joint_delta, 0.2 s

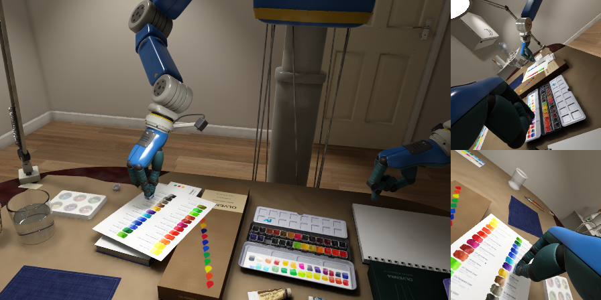R joints 4 46 -38 97 1 -57 75, 476 -316 88, 0 1 -100, 91 -41 0, 0, tips 14 39 125, 16 53 126, 6 45 63. L joints 23 55 -57 90 116 -33 -81, 459 164 140, 7 -25 -97, -26 93 -26, 0, tips 21 -44 80, 18 -48 124, 7 -44 75. Torso joints 808. Camera 1055 -31 506, -88 -17 -45, -20 98 3

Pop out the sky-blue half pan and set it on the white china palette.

R482546526475534550502500t503529487i505472486m500500500 L498505503503503497498500t500500500i500499500m500500500
